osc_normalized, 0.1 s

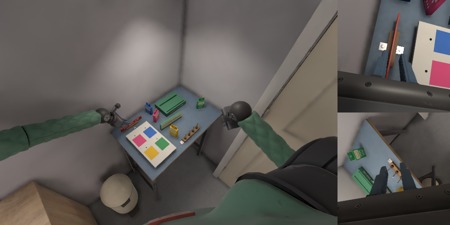R 489 -513 1014, 38 -18 -91, -90 14 -41, 27. L 827 -11 853, 21 -53 -82, -93 -38 0, 24. Base. Head -23 49. Camera 133 -33 1694, 60 -25 -76, -39 -92 0

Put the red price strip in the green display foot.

[0.000, 0.000, 0.000, 0.000, 0.000, 0.000, 0.52, 0.013, 0.001, -0.043, 0.000, 0.000, 0.000, 0.57, 0.000, 0.000, 0.000, 0.000, 0.000]
